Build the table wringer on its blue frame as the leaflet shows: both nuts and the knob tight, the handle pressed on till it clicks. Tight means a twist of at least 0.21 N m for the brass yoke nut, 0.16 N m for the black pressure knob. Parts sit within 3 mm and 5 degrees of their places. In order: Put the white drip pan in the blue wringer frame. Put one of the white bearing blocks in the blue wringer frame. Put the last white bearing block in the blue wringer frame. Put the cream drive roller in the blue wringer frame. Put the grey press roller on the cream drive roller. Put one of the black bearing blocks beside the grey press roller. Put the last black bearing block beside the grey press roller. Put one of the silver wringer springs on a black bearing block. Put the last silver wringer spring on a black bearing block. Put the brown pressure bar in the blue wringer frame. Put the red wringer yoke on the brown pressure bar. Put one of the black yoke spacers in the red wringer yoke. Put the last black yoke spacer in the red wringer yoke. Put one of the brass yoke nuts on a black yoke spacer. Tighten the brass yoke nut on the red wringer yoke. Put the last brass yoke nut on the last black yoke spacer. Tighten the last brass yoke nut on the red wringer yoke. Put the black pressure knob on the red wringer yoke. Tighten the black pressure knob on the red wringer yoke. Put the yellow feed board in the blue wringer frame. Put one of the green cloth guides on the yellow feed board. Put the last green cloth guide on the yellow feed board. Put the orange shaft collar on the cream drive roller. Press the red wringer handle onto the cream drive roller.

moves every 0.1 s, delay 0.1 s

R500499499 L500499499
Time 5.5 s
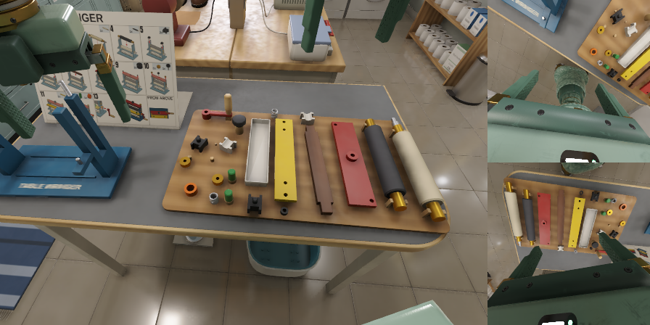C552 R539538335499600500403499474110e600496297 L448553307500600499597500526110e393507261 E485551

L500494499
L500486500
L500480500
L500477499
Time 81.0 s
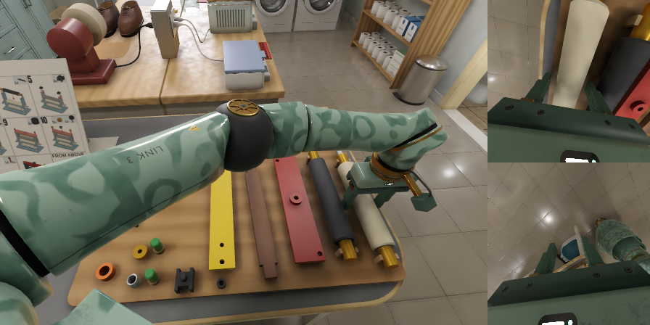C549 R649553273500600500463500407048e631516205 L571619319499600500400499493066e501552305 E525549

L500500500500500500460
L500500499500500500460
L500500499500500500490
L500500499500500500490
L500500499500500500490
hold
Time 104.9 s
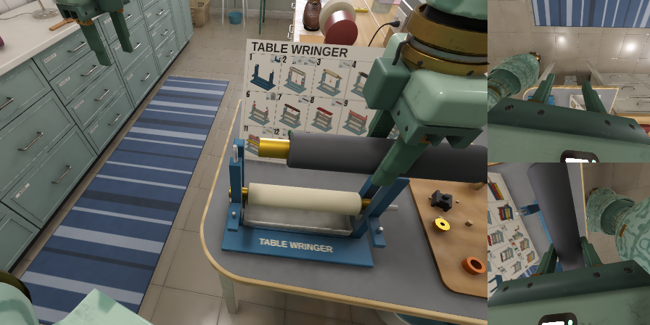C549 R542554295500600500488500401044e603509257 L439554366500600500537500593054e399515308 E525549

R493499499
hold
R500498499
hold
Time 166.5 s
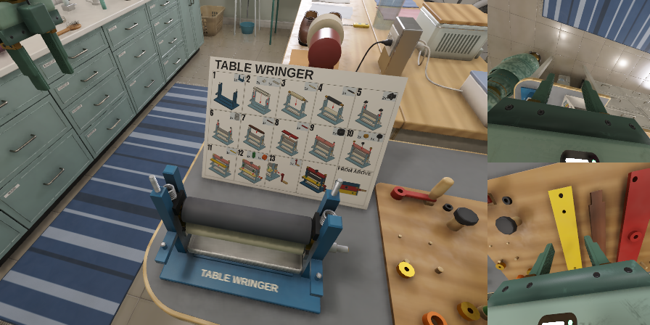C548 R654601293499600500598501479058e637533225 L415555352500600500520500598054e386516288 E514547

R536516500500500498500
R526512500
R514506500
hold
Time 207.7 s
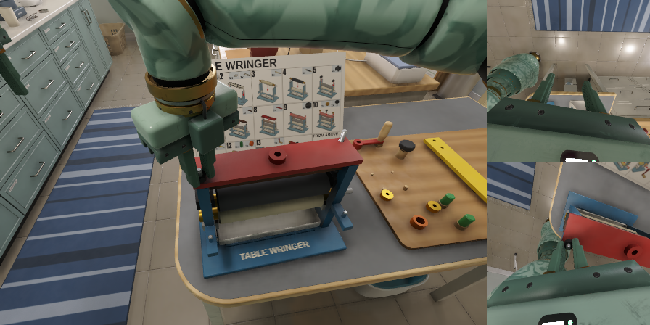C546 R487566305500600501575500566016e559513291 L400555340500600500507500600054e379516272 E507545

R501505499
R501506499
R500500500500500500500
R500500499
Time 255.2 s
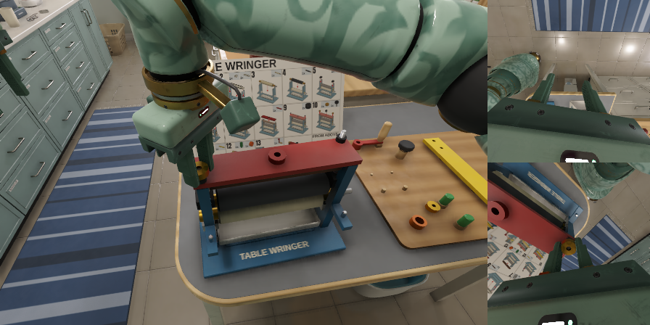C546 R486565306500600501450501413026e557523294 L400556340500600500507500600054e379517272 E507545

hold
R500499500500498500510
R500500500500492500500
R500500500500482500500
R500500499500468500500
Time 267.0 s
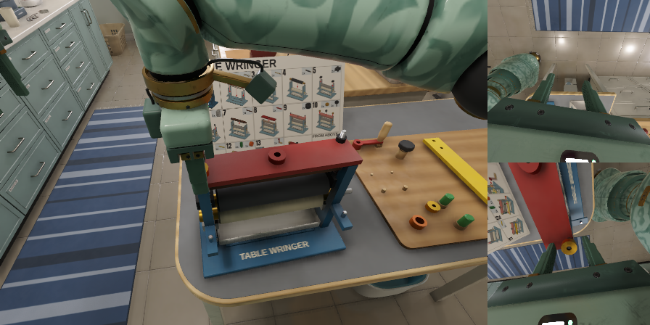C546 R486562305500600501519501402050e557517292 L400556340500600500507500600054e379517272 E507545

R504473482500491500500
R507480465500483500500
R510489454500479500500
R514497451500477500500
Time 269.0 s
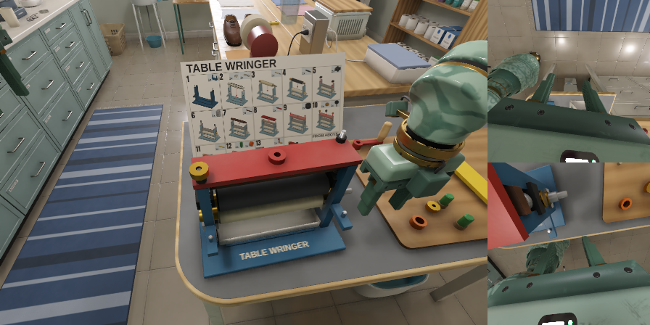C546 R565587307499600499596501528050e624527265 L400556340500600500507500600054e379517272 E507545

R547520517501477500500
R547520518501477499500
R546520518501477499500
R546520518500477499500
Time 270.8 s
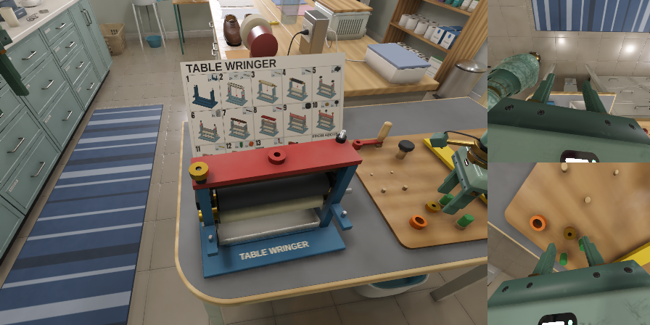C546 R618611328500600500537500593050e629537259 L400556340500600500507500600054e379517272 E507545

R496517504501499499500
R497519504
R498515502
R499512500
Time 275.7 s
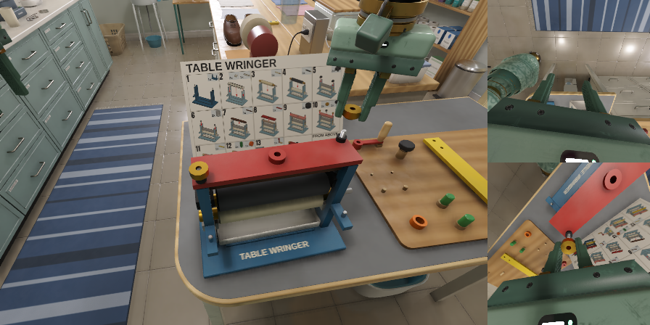C546 R545555328500600500405500532025e598504278 L400555340500600500507500600054e379516272 E507545

R500509499
R500507500
hold
hold
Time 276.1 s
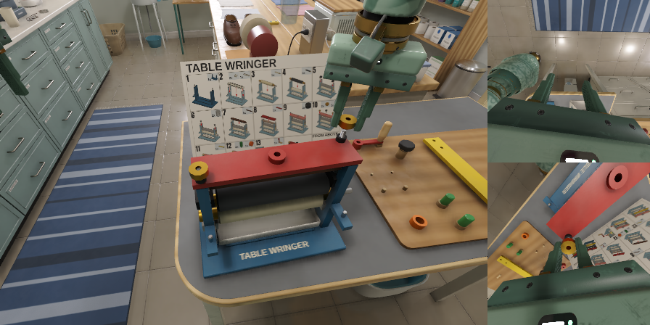C546 R545559328499600501405499532025e599506278 L400555340500600500507500600054e379516272 E507545

hold
R500500499
hold
R500501499
R500503499
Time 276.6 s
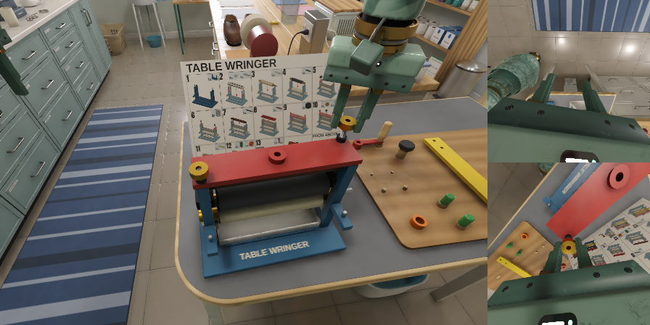C546 R545559328499600501405499533025e599506278 L400555340500600500507500600054e379516272 E507545

R500504499
R500504500
R500504500
R500506500
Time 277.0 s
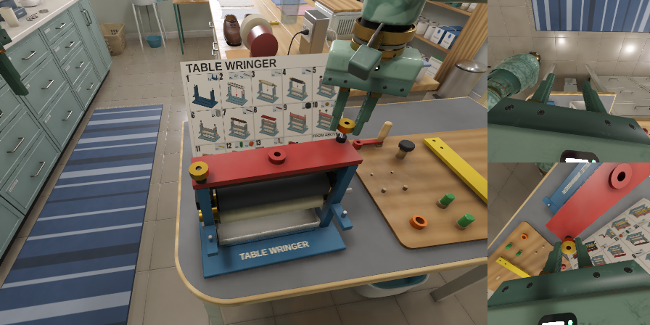C546 R545561329499600501405499533025e599506279 L400555340500600500507500600054e379516272 E507545

R500508500
R500500500
hold
hold
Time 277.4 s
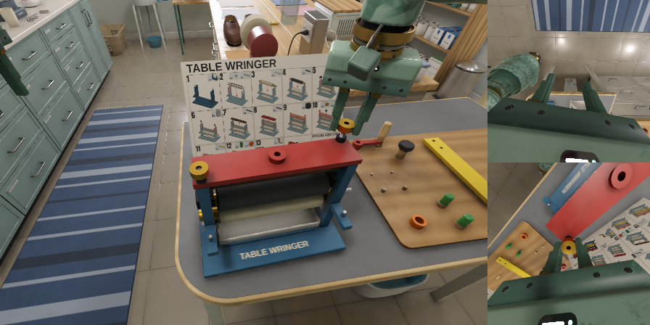C546 R545561328499600501405499533025e599506279 L400556340500600500507500600054e379516272 E507545

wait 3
R500500499
R500501499
R500502499
hold
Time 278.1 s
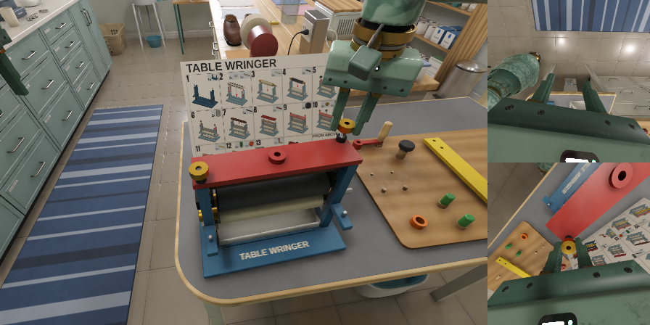C546 R545561328499600501405499533025e599507279 L400555340500600500507500600054e379516272 E507545

hold
R499501499
R500502499
R500502499
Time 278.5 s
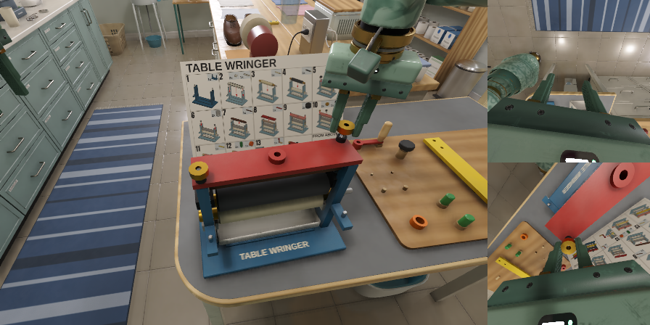C546 R545562328499600501405499532025e599507279 L400555340500600500507500600054e379516272 E507545

R499502499
R499502499
R499503499
hold
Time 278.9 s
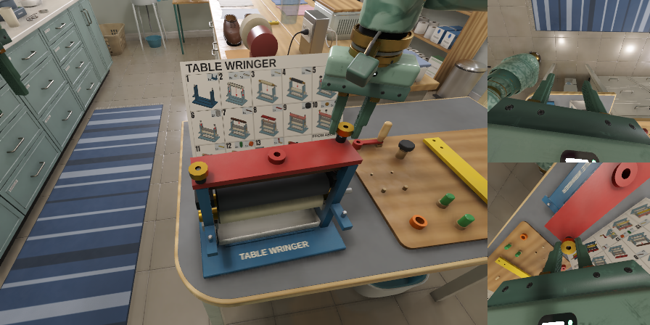C546 R545563329500600501405499532025e599507279 L400555340500600500507500600054e379516272 E507545

hold
R499502499
R500502499
hold
R500503499
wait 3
R499502500
R500502500
R501503500500499500500
R501503499
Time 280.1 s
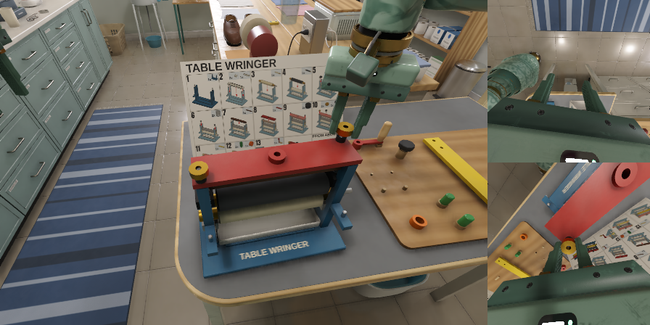C546 R546563329500600501405499532025e599507279 L400555340500600500507500600054e379516272 E507545

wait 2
R501502498
R500503498
hold
R499502498
hold
R498503498
R498503499
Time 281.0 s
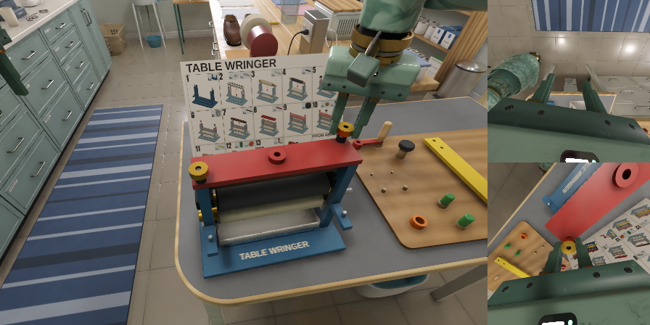C546 R545563328500600501405499532025e599507279 L400555340500600500507500600054e379516272 E507545

R498502500
hold
R499503500
R499503501
R500503502
hold
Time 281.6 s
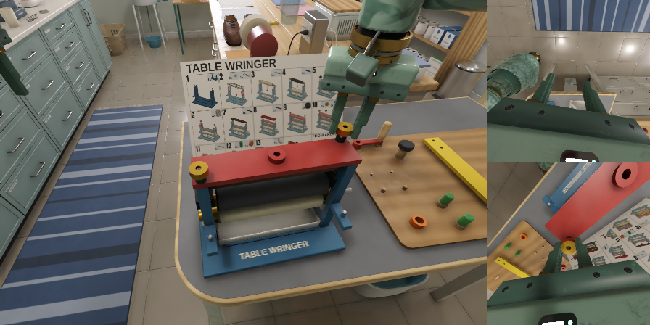C546 R546563329500600501405499532025e599507280 L400555340500600500507500600054e379517272 E507545

R501503501
hold
R502503502
R503503501
R503503500
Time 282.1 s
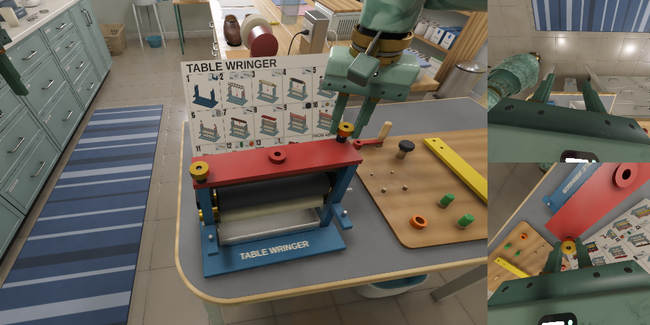C546 R546563329499600501405499532025e599507279 L400555340500600500507500600054e379517272 E507545

R503503499
hold
R503503498
R503503497
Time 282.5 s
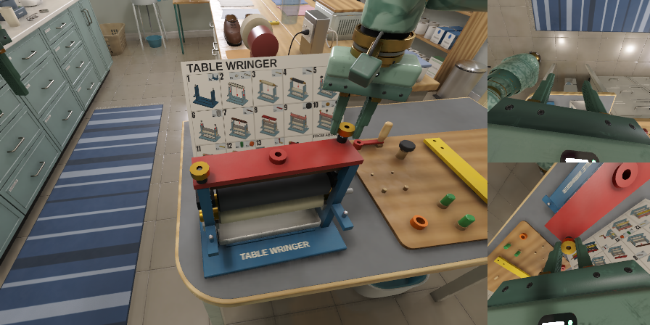C546 R546563328499600501405499532025e600507279 L400555340500600500507500600054e380516272 E507545

hold
R502503496
R501503495
hold
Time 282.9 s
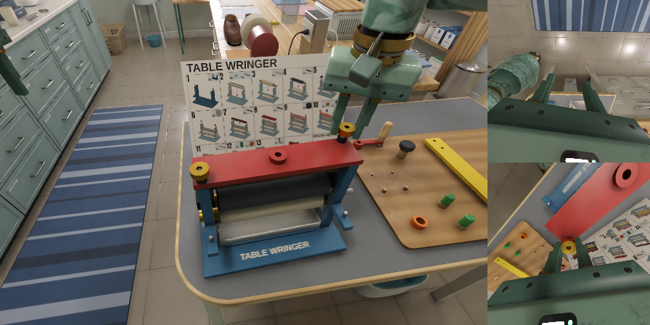C546 R546563328500600502405499531025e600507278 L400556340500600500507500600054e379516272 E507545

R500503497
R500502498
R499502500
R499503501
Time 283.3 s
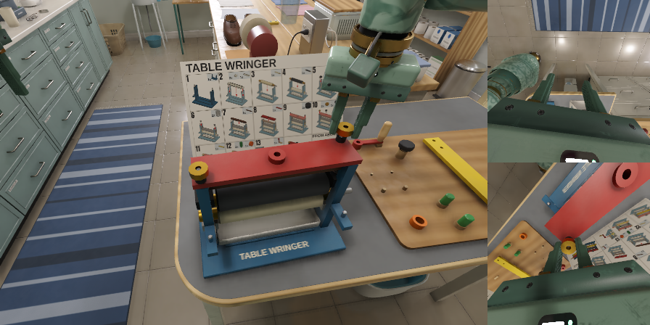C546 R545563329500600502405499532025e599507279 L400555340500600500507500600054e379516272 E507545

R499503502
R500503502
hold
R500503501
R499503502
R499503503
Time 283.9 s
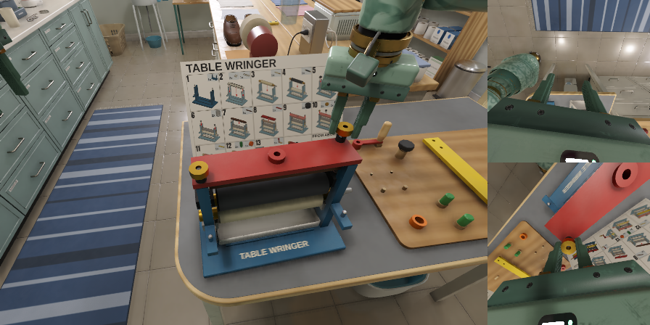C546 R545563329500600501405499532025e599507279 L400555340500600500507500600054e379517272 E507545

R498503503
R497503504
R500500501
hold
hold
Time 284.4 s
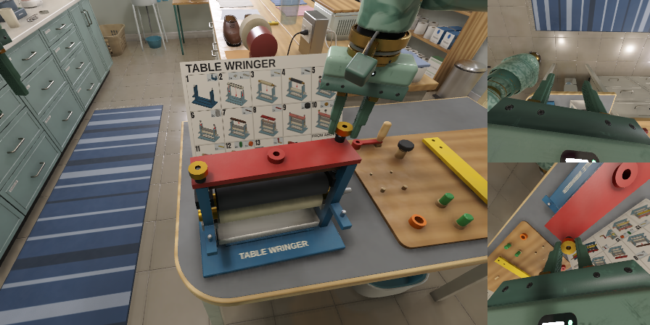C546 R546563329500600501405499532025e599507279 L400555340500600500507500600054e379516272 E507545

hold
hold
R499500501500508500500
R499500501500518500500
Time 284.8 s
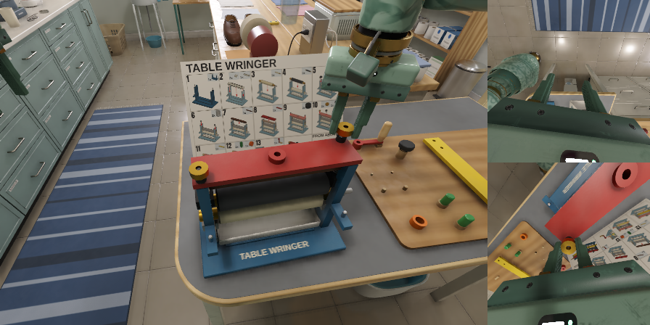C546 R546563329500600501406499533025e599507279 L400555340500600500507500600054e379516272 E507545

R499500501500532500500
R499500501500545500500
R499500501500551500500
R499500501500553500500
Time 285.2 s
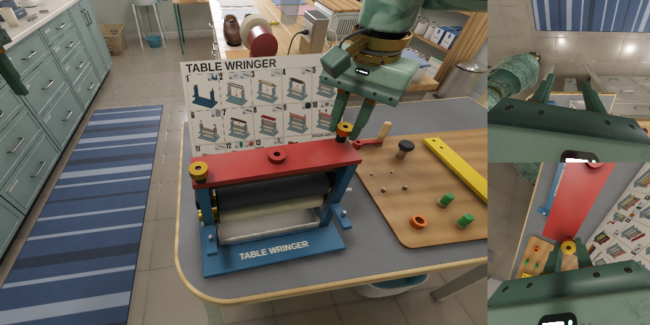C546 R546563329500600501437499578025e599508280 L400555340500600500507500600054e379516272 E507545

R499500501500553501500
R499500502501552501500
R499500502501552500500
R499500502501553501500
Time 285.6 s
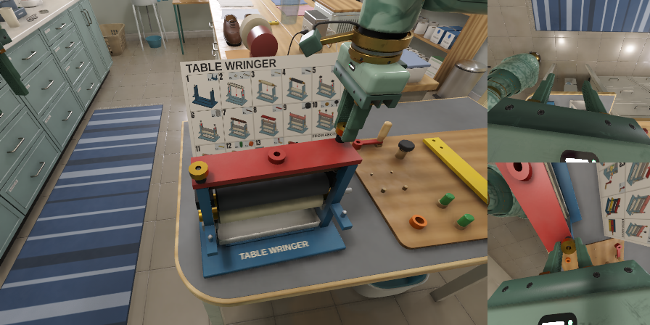C546 R546563328500600501512499599025e599510280 L400555340500600500507500600054e379516272 E507545

R499500502501553501500
R499500503501552500500
R499500503501552500500
R499500503501553501500
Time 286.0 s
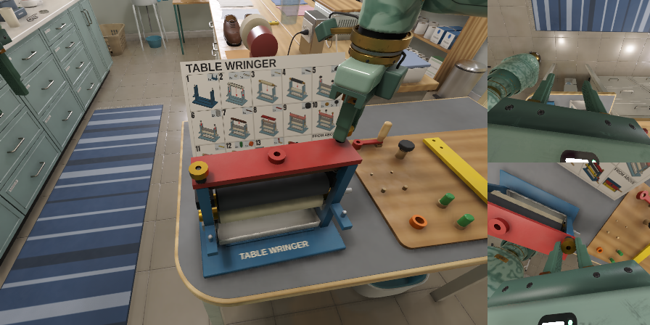C546 R546563328500600500580500560025e600512281 L400555340500600500507500600054e379517272 E507545

R499500503501553501500
R499500503501553500500
R500500503501553500500
R500499503501552500500
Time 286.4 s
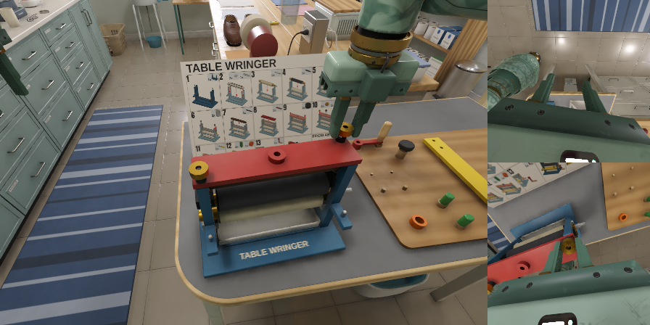C546 R545563328500600500599500484025e600514281 L400555340500600500507500600054e379517272 E507545

R500499503501552500500
R500499503501553500500
R500499503501553500500
R500499503501553500500
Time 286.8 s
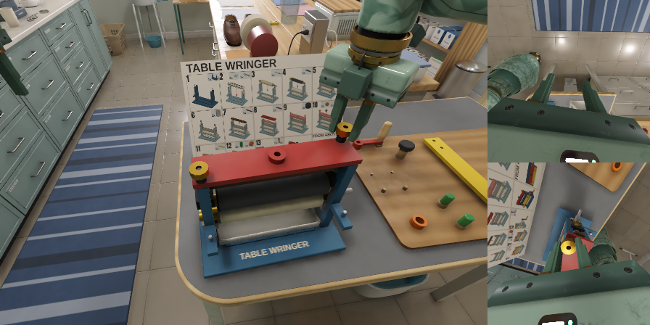C546 R545563328500600500557500418025e601516282 L400555340500600500507500600054e379516272 E507545

R501499503501552500500
R501499503501552500500
R501499503501553500500
R501499502501553500500
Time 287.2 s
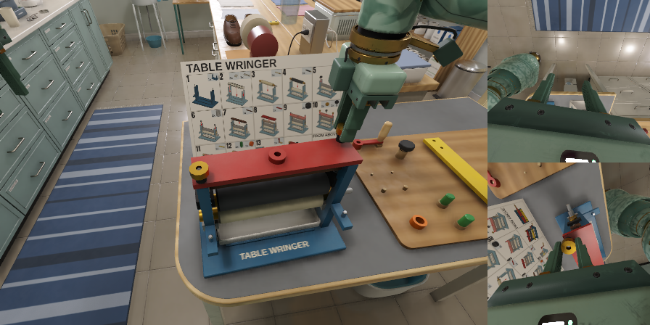C546 R545563328500600500481500402025e601520283 L400555340500600500507500600054e379516272 E507545

R501499502501553500500
R501499502501549500500
R501499502501530500500
R500499502501511500500
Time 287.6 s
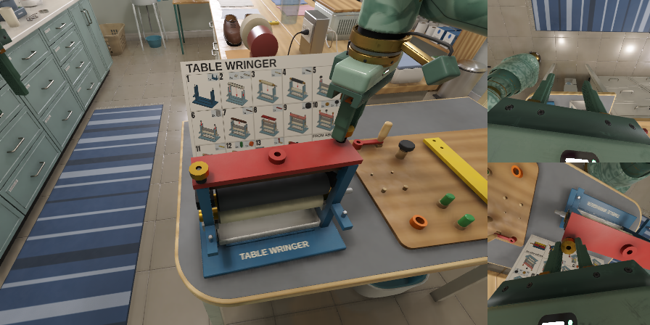C546 R545563329500600500420500440025e601522284 L400555340500600500507500600054e379516272 E507545

hold
hold
R501500501501492500511
R501500501501482500500
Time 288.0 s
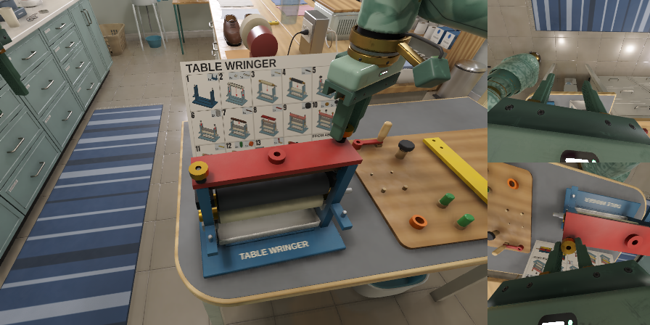C546 R545563329500600500419500442025e601522284 L400555340500600500507500600054e379516272 E507545

R501500501501469500500
R500500500500456500500
R500499499500451499500
R500499499500450499500
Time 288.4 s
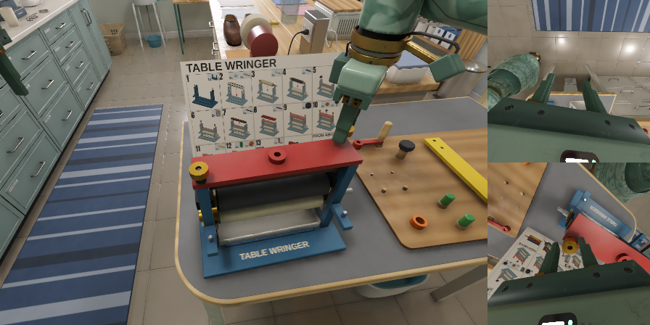C546 R545563329499600501461500408036e601520283 L400555340500600500507500600054e379516272 E507545

R500499499500450500500
R500500499500451500500
R500499500501450500500
R500499500501450500500
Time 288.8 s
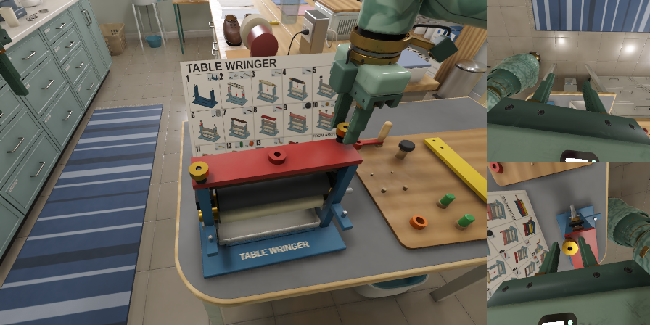C546 R545563329500600501536501407036e601516282 L400555340500600500507500600054e379516272 E507545

R500499499500451500500
R500499499500450500500
R500500500500450500500
R500500500500450499500
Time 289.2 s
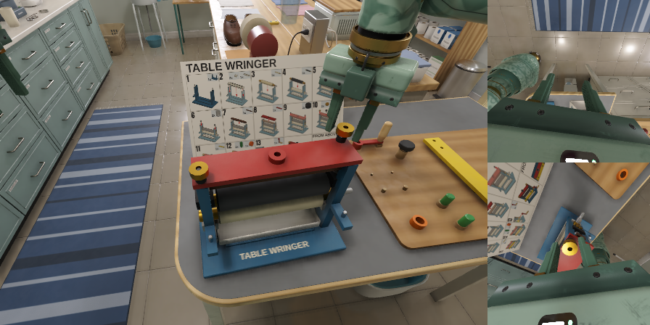C546 R545563329499600501591501458036e600514281 L400555340500600500507500600054e379516272 E507545

R500499499501450500500
R501499499500451500500
R501499499500451500500
R500499500500450500500
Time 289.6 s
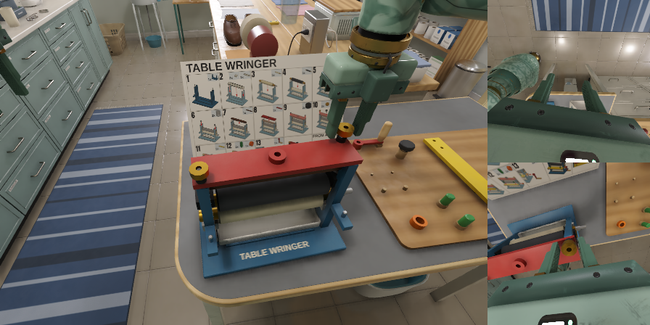C546 R545563329500600501594500533036e600512280 L400555340500600500507500600054e379516272 E507545

R500500499500450500500
R500500499500450500500
R500499500501450500500
R500499500500450500500
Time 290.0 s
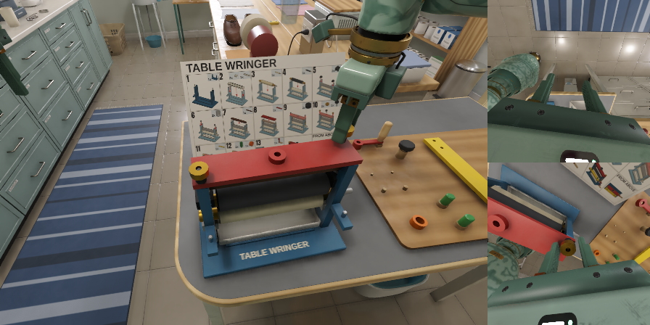C546 R546563329500600501544500590036e600510280 L400555340500600500507500600054e379516272 E507545

R500499499500450499500
R500500499500450500500
R500500499500450500500
R500499500500451500500
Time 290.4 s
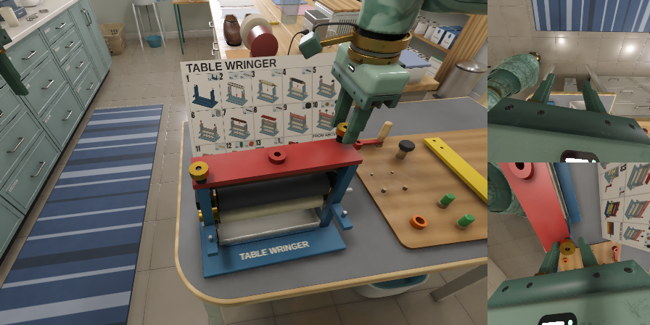C546 R546563329499600501469499595036e599508279 L400555340500600500507500600054e379516272 E507545

R500499500500450500500
R500499499500450500500
R500500499500450499500
R500500499500454499500
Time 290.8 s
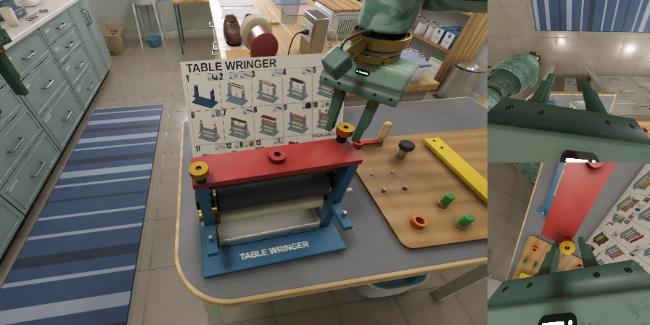C546 R545563329499600501411499546036e599507279 L400555340500600500507500600054e379516272 E507545

R500499499500472500500
hold
R500499500500499500500
hold
